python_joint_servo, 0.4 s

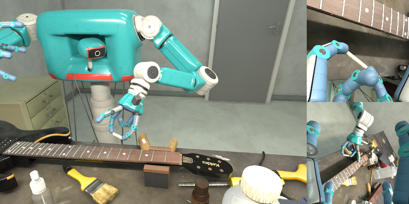R joints 64 27 -23 77 119 -89 30, 462 -33 325, -39 86 -33, 90 44 9, 126, tips 0 -73 123, 72 0 123, 0 72 123, -72 0 123. L joints 19 49 -24 128 -136 72 20, 447 225 77, 55 -35 -75, 64 -40 66, 66, tips 0 97 106, 28 0 124, 0 17 79, -27 0 123. Torso joints 444. Camera 967 401 430, -90 -11 -42, -12 99 -1
right.servo_j([1.122, 0.479, -0.396, 1.349, 2.077, -1.556, 0.519])
right.gripper.move(0.126)
right.move_thumb(0.000, -0.073, 0.123)
right.move_index(0.072, 0.000, 0.123)
right.move_middle(0.000, 0.072, 0.123)
right.move_ring(-0.072, 0.000, 0.123)
left.servo_j([0.338, 0.863, -0.422, 2.240, -2.376, 1.256, 0.354])
left.gripper.move(0.066)
left.move_thumb(0.000, 0.097, 0.106)
left.move_index(0.028, 0.000, 0.124)
left.move_middle(0.000, 0.017, 0.079)
left.move_ring(-0.027, 0.000, 0.123)
torso.move(0.444)

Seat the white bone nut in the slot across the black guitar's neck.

left.servo_j([0.414, 1.082, -0.279, 1.982, -1.753, 1.167, -0.270])
left.move_thumb(0.000, 0.098, 0.105)
left.move_index(0.027, 0.000, 0.124)
